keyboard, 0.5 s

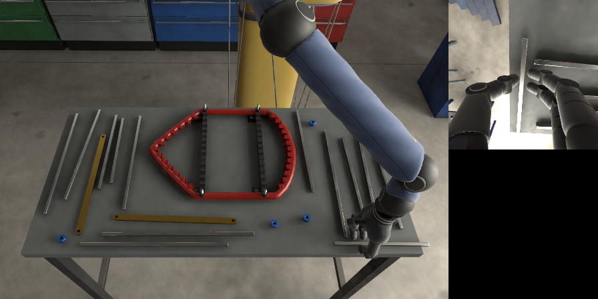R 424 1006 390, 0 100 -1, 0 1 100, 15, tips 0 -20 176, 15 18 178, -15 18 178. Base. Camera 1881, 1 81 59, 100 -1 0

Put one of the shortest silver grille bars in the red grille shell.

> d24 r33 s1
